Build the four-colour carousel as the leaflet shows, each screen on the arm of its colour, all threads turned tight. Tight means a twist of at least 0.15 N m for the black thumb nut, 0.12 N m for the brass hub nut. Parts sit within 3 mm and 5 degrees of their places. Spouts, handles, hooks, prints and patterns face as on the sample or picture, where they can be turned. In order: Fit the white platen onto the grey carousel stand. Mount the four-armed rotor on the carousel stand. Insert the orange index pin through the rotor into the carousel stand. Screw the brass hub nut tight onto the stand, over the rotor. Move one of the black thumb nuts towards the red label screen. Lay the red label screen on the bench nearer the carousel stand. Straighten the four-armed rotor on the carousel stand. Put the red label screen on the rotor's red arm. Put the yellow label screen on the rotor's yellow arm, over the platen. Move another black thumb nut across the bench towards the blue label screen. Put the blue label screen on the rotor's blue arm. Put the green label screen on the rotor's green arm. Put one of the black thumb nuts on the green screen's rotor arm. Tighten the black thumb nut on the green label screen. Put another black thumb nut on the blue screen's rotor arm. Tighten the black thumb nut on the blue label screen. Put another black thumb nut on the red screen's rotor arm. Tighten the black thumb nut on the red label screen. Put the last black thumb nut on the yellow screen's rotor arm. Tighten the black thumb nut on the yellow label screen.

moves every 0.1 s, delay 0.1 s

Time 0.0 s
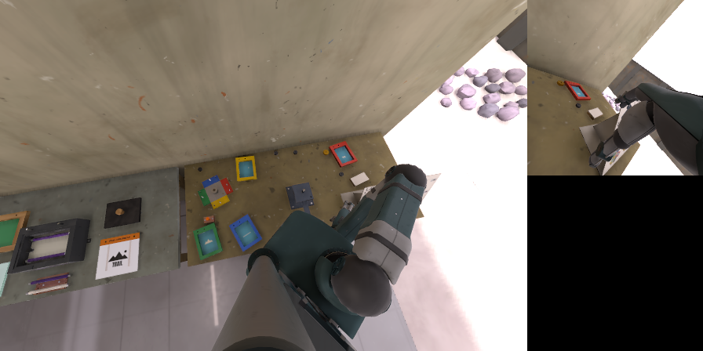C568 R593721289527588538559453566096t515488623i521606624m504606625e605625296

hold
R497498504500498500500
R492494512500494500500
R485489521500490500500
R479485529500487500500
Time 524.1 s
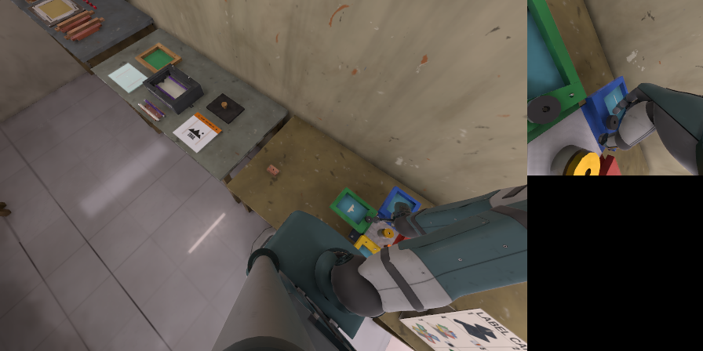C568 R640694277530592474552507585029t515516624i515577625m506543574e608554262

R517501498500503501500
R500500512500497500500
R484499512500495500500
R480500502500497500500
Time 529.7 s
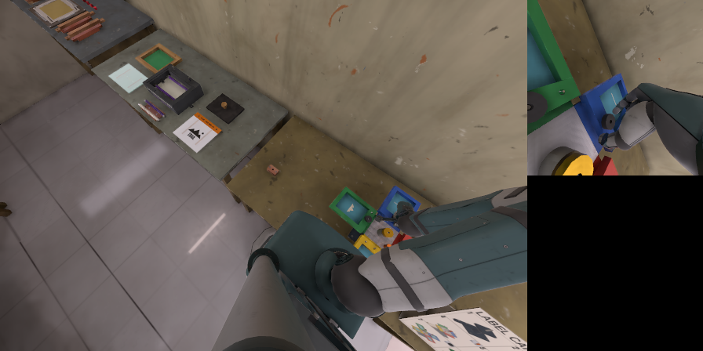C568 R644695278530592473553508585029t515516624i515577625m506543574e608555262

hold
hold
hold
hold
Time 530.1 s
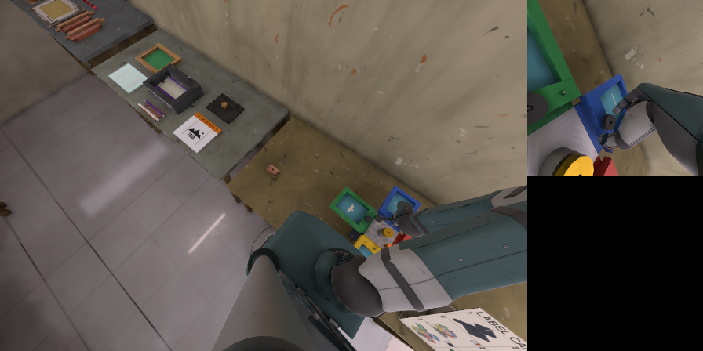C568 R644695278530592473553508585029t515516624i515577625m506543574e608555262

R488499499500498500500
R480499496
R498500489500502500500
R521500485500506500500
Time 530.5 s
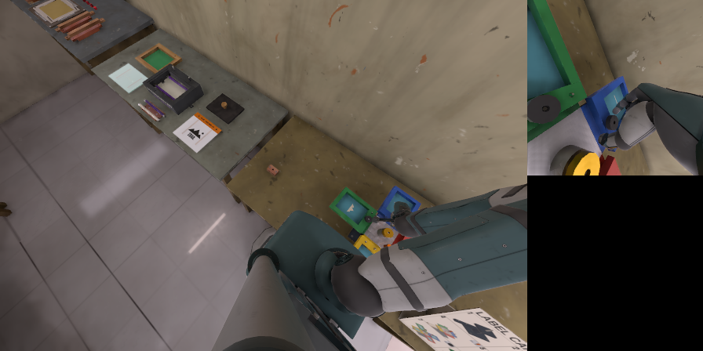C568 R640695278530592474551508586029t515516624i515577625m506543574e607555262

R518500497500503500500
R501500511500497500500
R484500512500495500500
R479500502
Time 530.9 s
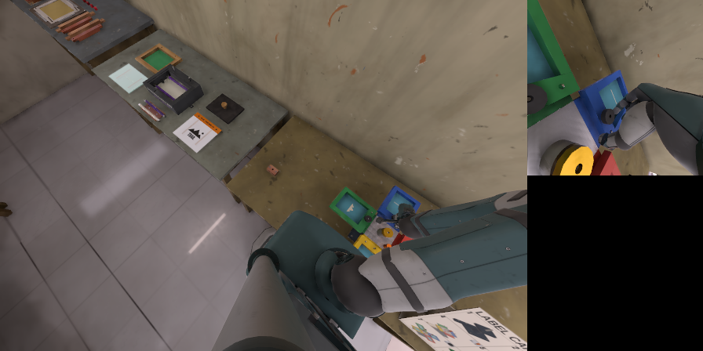C568 R644695277530592473553507584029t515516624i515577625m506543574e608555261

R499500489500502500500
R521500484500506500500
R517501498500503500500
R501500513500497500500i500497500
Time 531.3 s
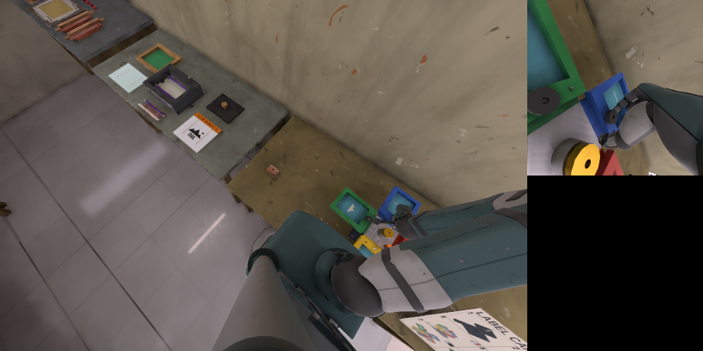C568 R644695275529591472555508583031t515516624i515580625m506543574e609555260

R485499512500495500500
R480500501
R499501489500503500500
R521500485500506500500
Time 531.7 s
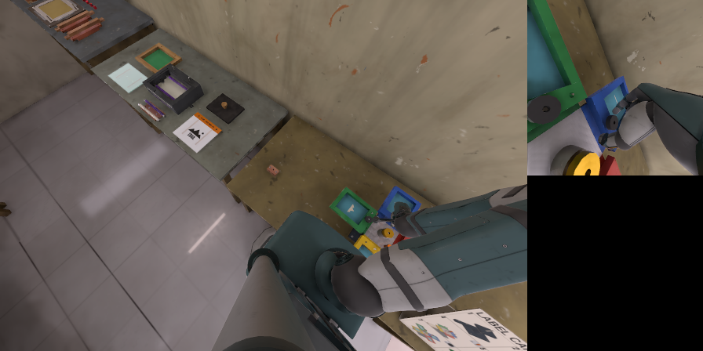C568 R640695277530592474551508585029t515516624i515577625m506543574e608555262

R517500498500503500500
R500500512500497500500
R484500512500495500500
R480500502
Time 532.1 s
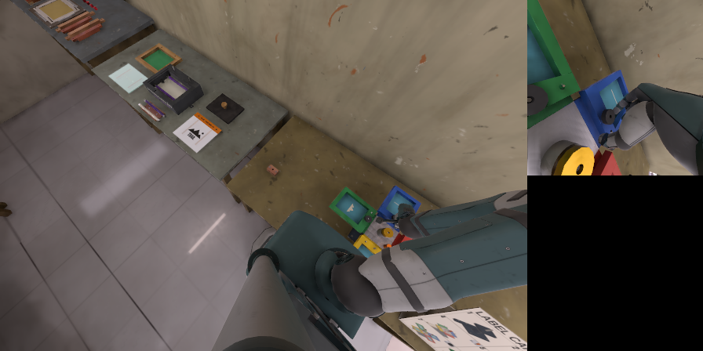C568 R644695277530592473553507584029t515516624i515577625m506543574e608555261

R500500489500502500500
R521500484500506500500
R517500497500503500500
R500500512500497500500
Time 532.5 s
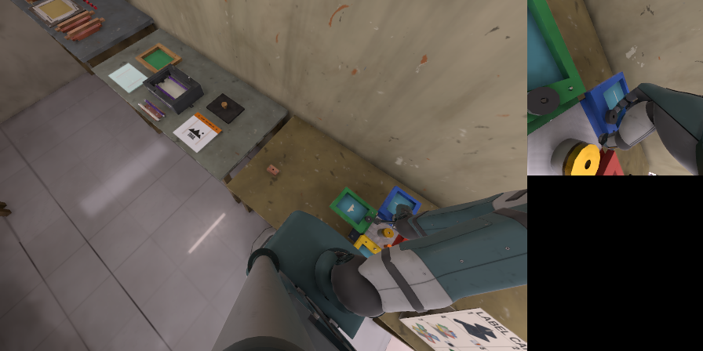C568 R644695275529592472555507583030t515516624i515580626m506543574e609555260

R484500512500495500500
R480500502500497500500
R500500489500502500500
R521500485500506500500
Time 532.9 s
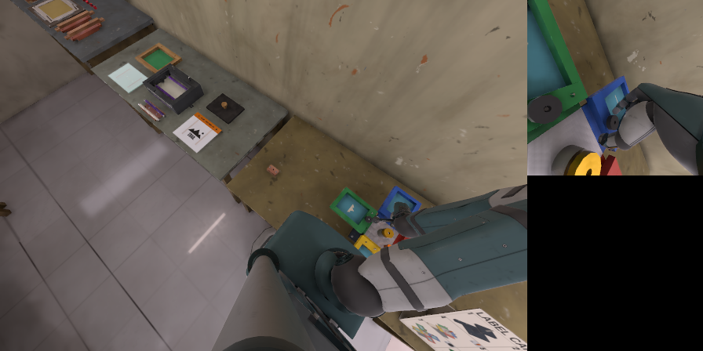C568 R640695277530592474551508585029t515516624i515577625m506543574e608555262

R517500498500503500500
R500500512500497500500
R484500512500495500500
R479500502
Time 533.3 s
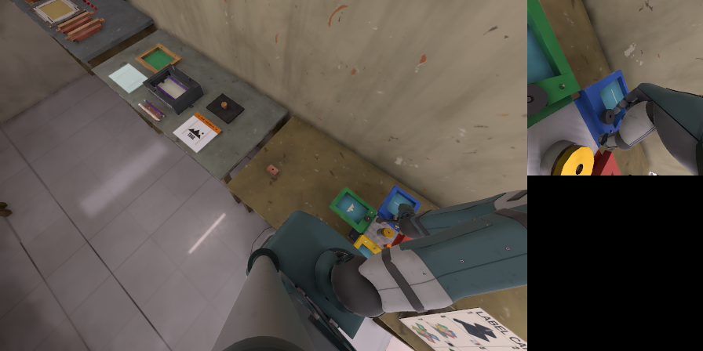C568 R644695277530592473553508584029t515516624i515577625m506543574e608555261

R500500489500503500500
R521500484500506500500
R517500498500503500500
R500500513500497500500
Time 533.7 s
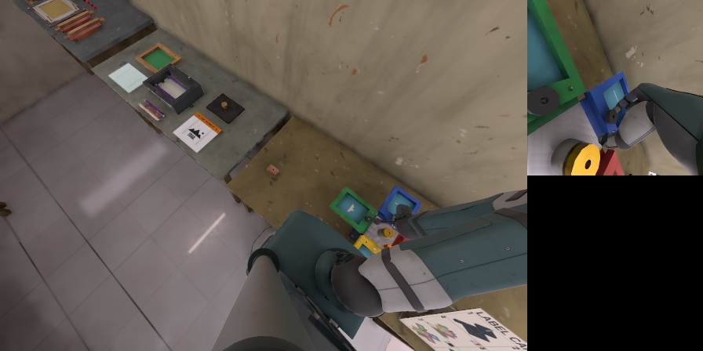C568 R644695274529592472555507583030t515516624i515580626m506543574e609555260

R484500512500495500500
R480500501
R500500489500502500500
R521500485500506500500
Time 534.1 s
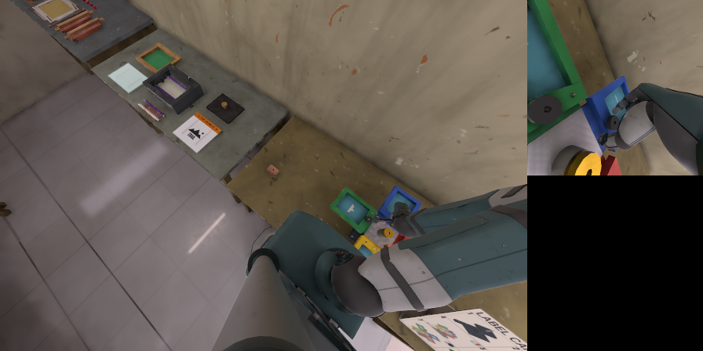C568 R640695277530592474551508585029t515516624i515577625m506543574e608555262

R517500498500503500500
R500500512500497500500
R484500512500495500500
R480500502500497500500
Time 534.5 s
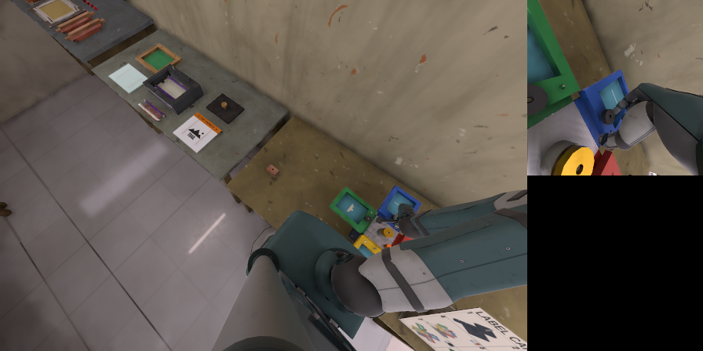C568 R643695278530592473552507585029t515516624i515577625m506543574e608555262

R500500489500502500500
R521500484500506500500
R517501497500503500500
R500500512500497500500
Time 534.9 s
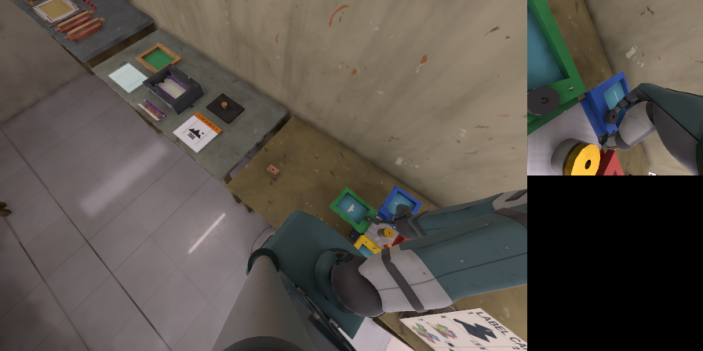C568 R644695275529591472555508583030t515516624i515579626m506543574e609555260

R484499512500495500500
R479500502
R500500489500503500500
R521500485500506500500
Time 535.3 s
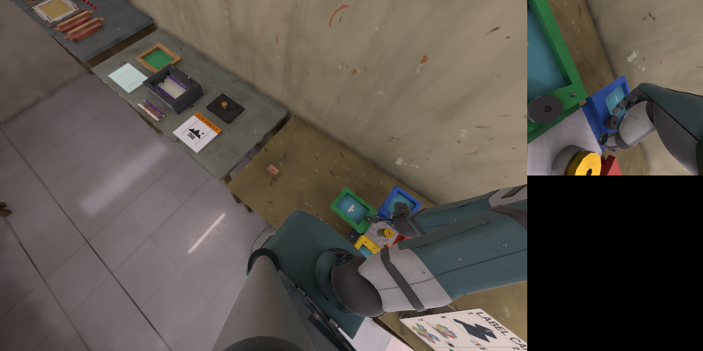C568 R640695277530592474551508585029t515516624i515577625m506543574e608555262

R517500498500503500500
R500500512500497500500
R485500512500495500500
R480500502
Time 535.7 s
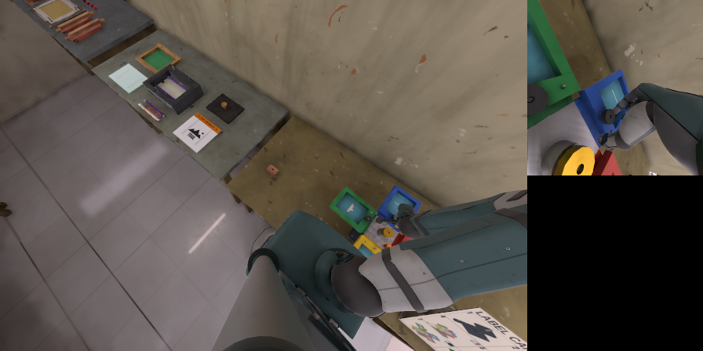C568 R644695277530592473553507584029t515516624i515577625m506543574e608555261

R500500489500502500500
R521500484500506500500
R517501498500503500500
R502500513500497500500
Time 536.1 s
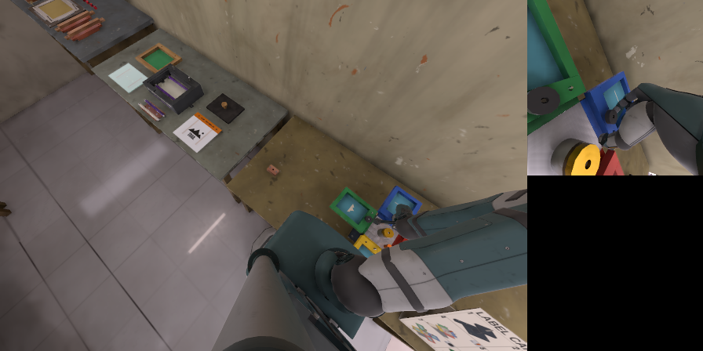C568 R644695274529591472555507583030t515516624i515580626m506543574e609555260

R496499513
hold
R500500501
R500500500500500500500
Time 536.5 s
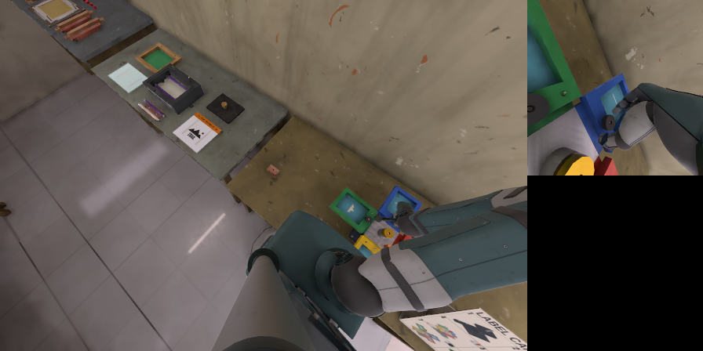C568 R644695278530592473553507585029t515516624i515577625m506543574e609555261

R498500500
R488500499500499500500
R482501496500498500500
R500501489500502500500
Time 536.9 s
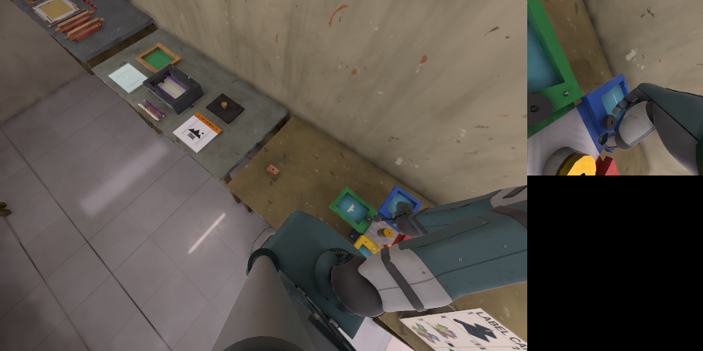C568 R642695278530592474552507585029t515516624i515577625m506543574e608555262

R521501485500506500500
R518500497500503500500
R501500511500497500500
R484499512500495500500
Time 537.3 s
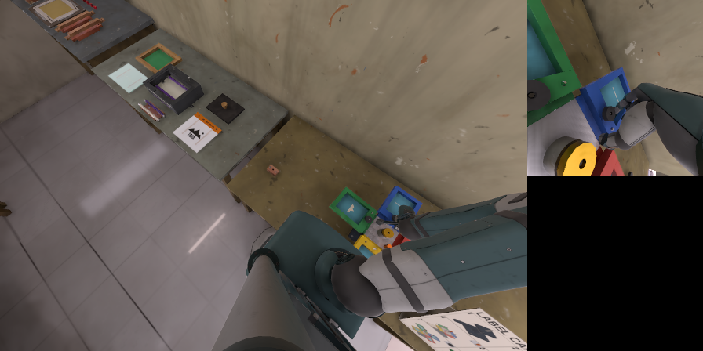C568 R645695275529592472555507583029t515516624i515578625m506543574e609556260

R479500502
R500500489500502500500
R521500484500506500500
R517500498500503500500
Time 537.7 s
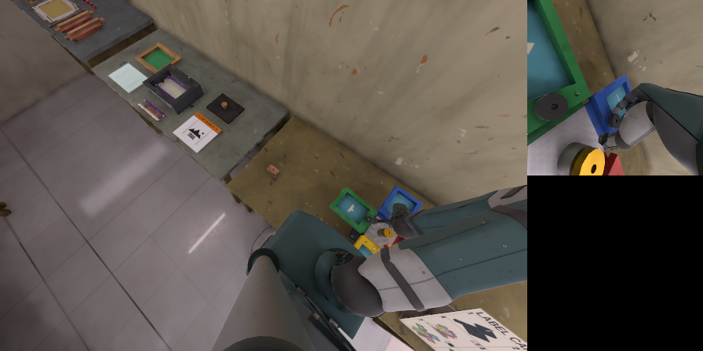C568 R641695276530591473553507585030t515516624i516579626m506543574e609555261

R500500513500497500500
R484500512500495500500
R480500501
R500500489500503500500
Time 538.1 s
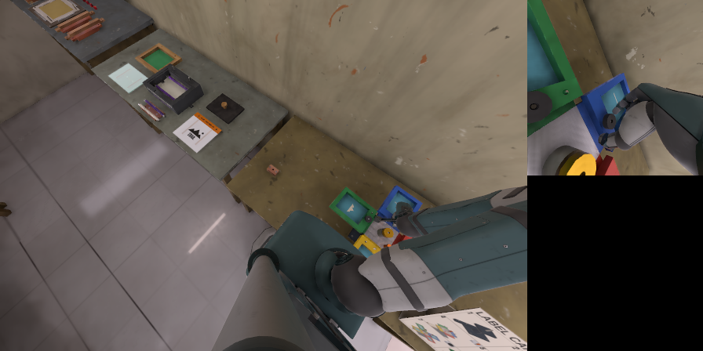C568 R642695278530591473552508585029t515516624i515577625m506543574e609555262

R521500485500506500500
R517500498500503500500
R500500512500497500500
R484500512500495500500
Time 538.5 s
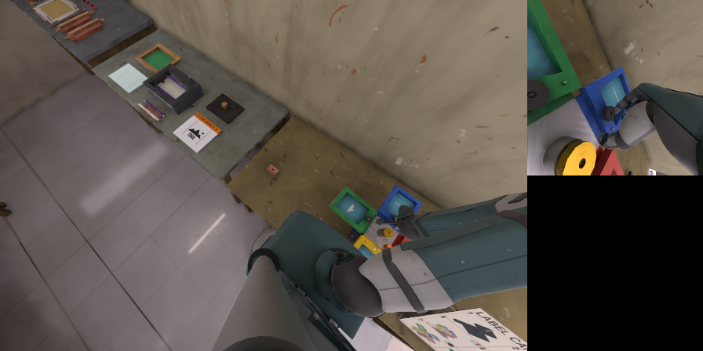C568 R645695275529592473555507583029t515516624i515578625m506543574e609556260

R480500502
R500500489500502500500
R521500484500506500500
R517500498500503500500
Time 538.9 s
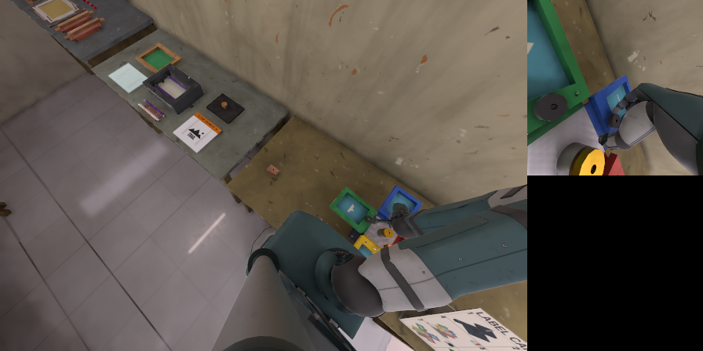C568 R641695276530591473553507585030t515516624i515579626m506543574e609555261

R502500513500497500500
R496500514
hold
R500500500500500500500
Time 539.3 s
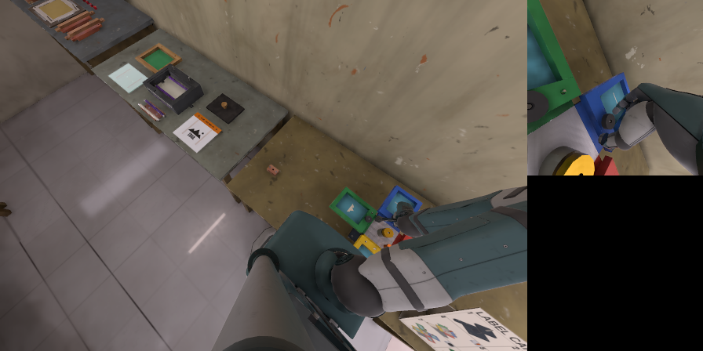C568 R644695278530591473552507585029t515516624i515577625m506543574e609556261

hold
Rt500505500i500495500
R500501501501500497500
R500502500502500495500t500503500i500497500
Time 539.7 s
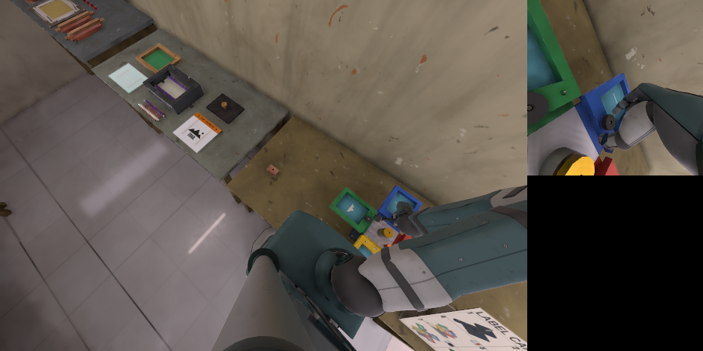C568 R644695278530592473552507585028t515517624i515576625m506543574e609556262

R499502499503500495500t501510498i501490498m500500498
R499502499502500496500t500504499i500495499m499500500
Rt500499500i500501500m500500501
Rt499496501
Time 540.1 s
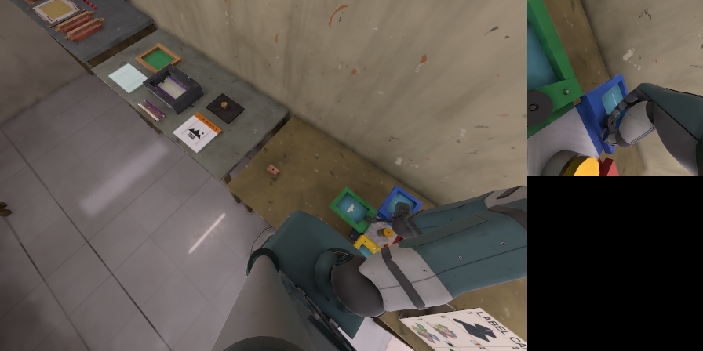C568 R644696278536590477553501585015t516525623i516567624m506543573e611558263

Rt500497501
Rt500504500i500496500
Rt500506500i499496500
Ri500496500
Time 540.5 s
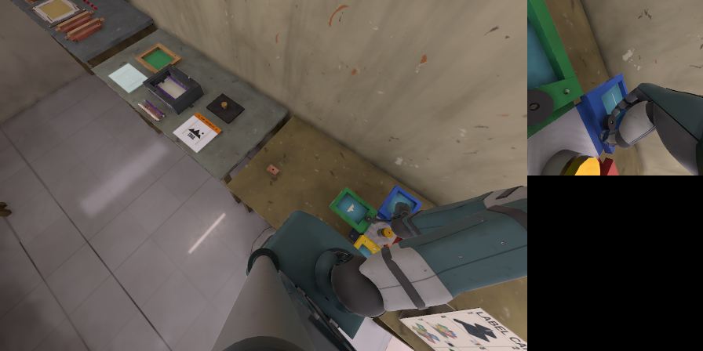C568 R644696278537590477552501585020t515522624i515571625m506543575e611558263

Rt500504500i500496500
Rt500499500i500496500
Ri500496500
Rt500501500i500499500
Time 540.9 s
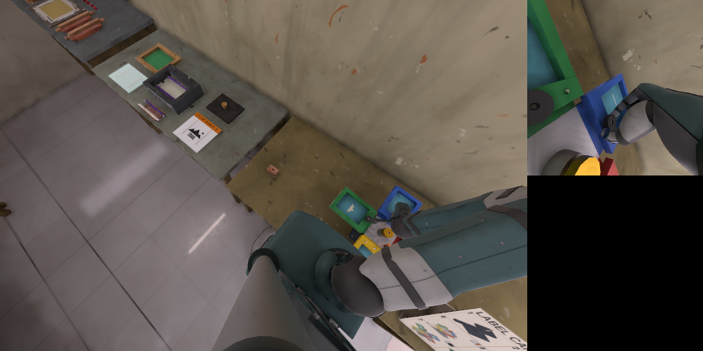C568 R644696278537590477552501585014t515526624i515566625m506543575e611558263

Rt501511498i501491498m500500498
Rt502520494i503483494m500500497
Rt502525491i504477491m500500497
Rt502524492m500500497
Rt502524492i503477491m500500497
Rm500500497
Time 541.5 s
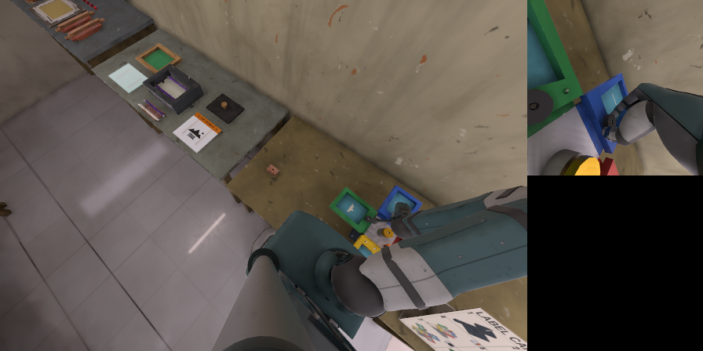C568 R644696278537590477553501585010t515529624i517564625m507543571e611559263

Rm500500497
hold
Rm500500497
hold
Rm500500497
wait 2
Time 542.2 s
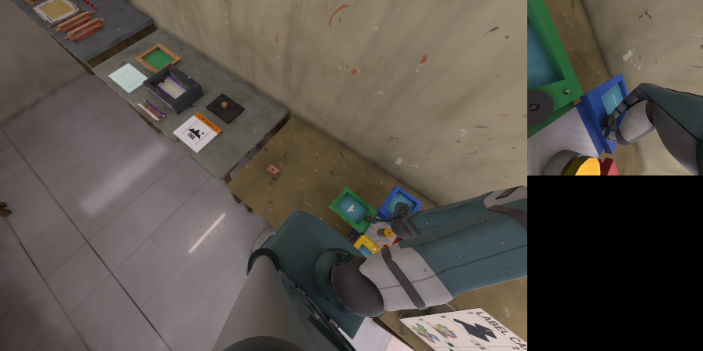C568 R644696278537590477552501585011t515528624i515564625m507544565e611559263

R501499499502503501500m500501498
R501499499503505503500
R502499499505508505500
R502499499506510506500
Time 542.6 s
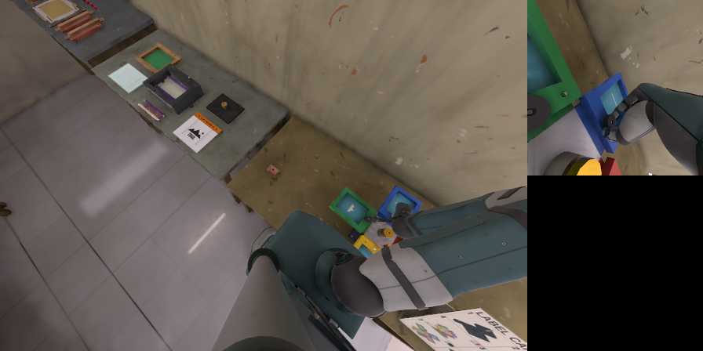C568 R644696278533592478557500582011t515528624i515564625m507544563e611558262

R502499499506511507500
R502499499506511507500
R502499499507512507500
R502499499507513507500
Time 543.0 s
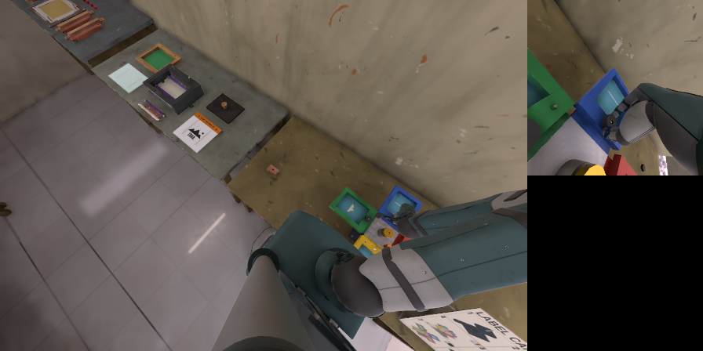C568 R644696278520596482569499572011t515528624i515564625m507545563e610557261

R502499499507512506500
R502499499507512505500
R502499498507513505500
R502499498507513505500
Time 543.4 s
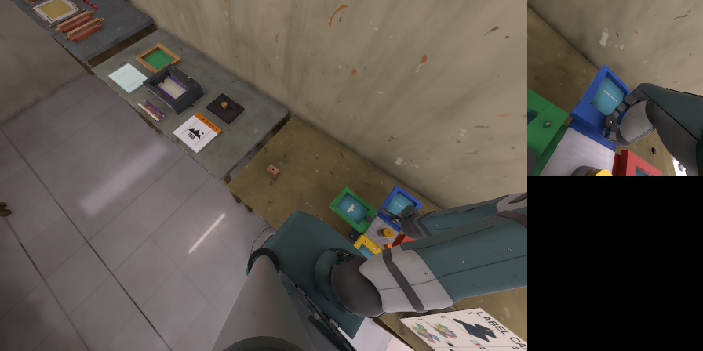C568 R645696278508599490582499558011t514528624i515564625m507545563e610556259

R502499499507511504500
R501499499506510503500
R501499499505507502500
R501500499503505501500
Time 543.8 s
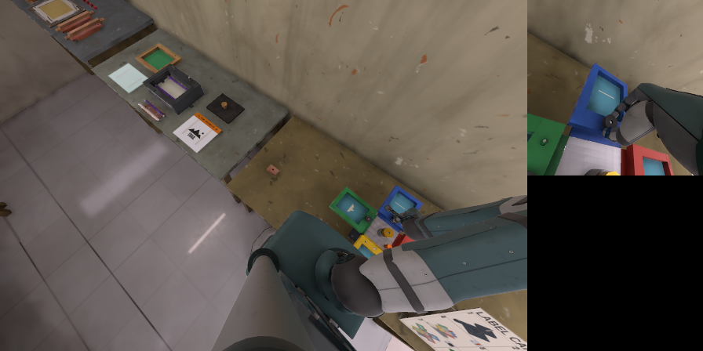C568 R645696278501600499590500544011t513528624i515564625m507545563e611556258

Rt506525492i504478492
hold
hold
R501499499502503501500
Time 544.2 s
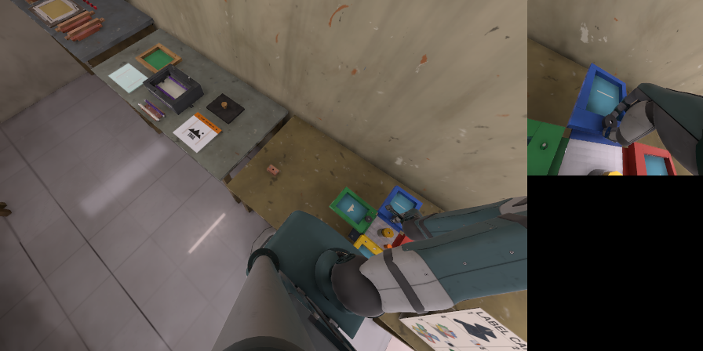C568 R645696278501600500591499541011t514528624i516564625m507545563e611556258

R501499499504506502500
R501500499505509502500
R501500498507511503500
R501500498508512503500
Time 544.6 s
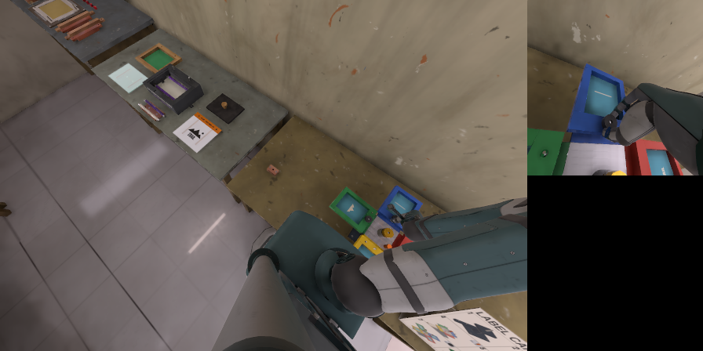C568 R645696278498600506595500532011t514528624i516563625m507545563e611556258

R501500498508512502500
R500500498509512501500
R500500498509513501500
R500500498509512501500t507526491i502479492
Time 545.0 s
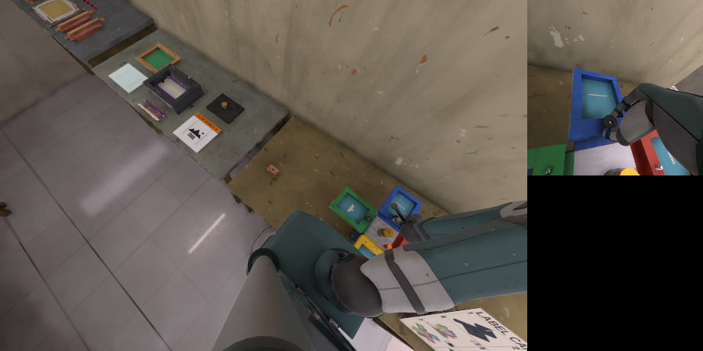C568 R645696277498598519599500515011t513528624i517563625m507545563e612557257

R500500498508510501500
R501500498505507500500
R501500498503505500500
R501500499502503500500
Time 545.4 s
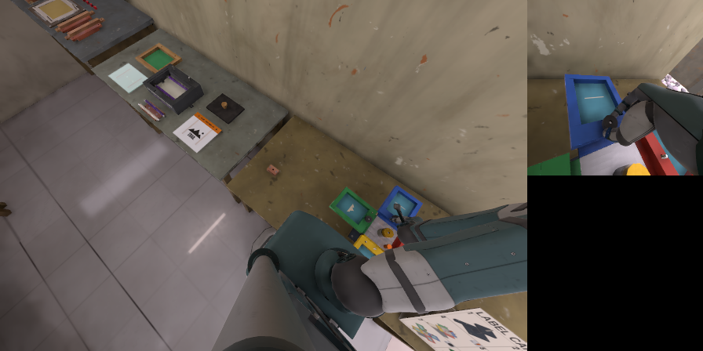C568 R645696277500596530600500501011t513528624i515563625m507545563e614558257

Rt509526491
hold
hold
Rt504514497i501489497
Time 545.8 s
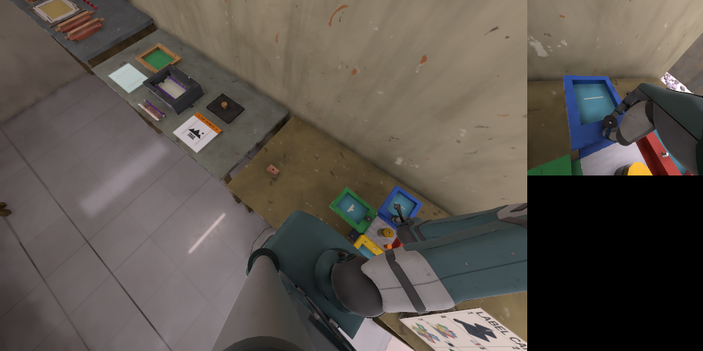C568 R645696277500595530600500500011t513528624i515563625m507545563e614559257

Rt499500500i500499500
Rt500498500i500502500
Rt500496500i500504500
Rt501494500i500508500m500500502
Rt502495499m500499506
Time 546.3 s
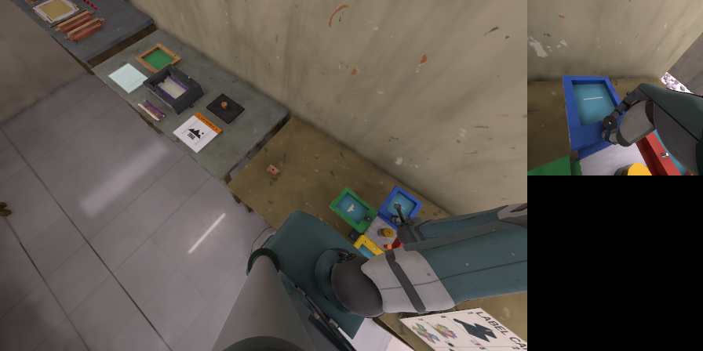C568 R645696277500595530600500500016t512524625i515565625m507545563e614559257

Rt502497500m500500507
Rt502500500m500500506
R499500500499498500500m499500506
R499500501496496500500
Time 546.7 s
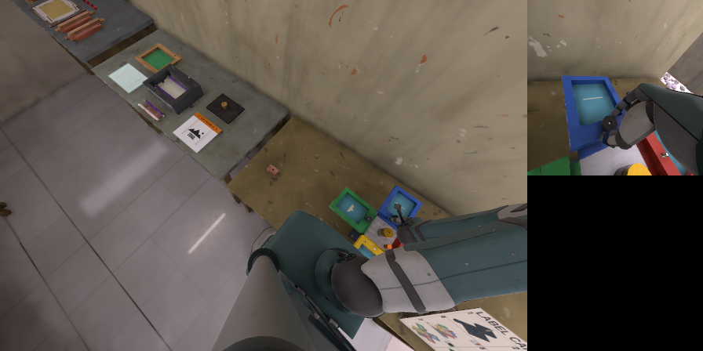C568 R645696277500595530600500500023t514520624i515572625m507544569e614559257

R500500502494492500500
R500499502492489499500
R500499502490487498500m500500501
R499499503489485498500
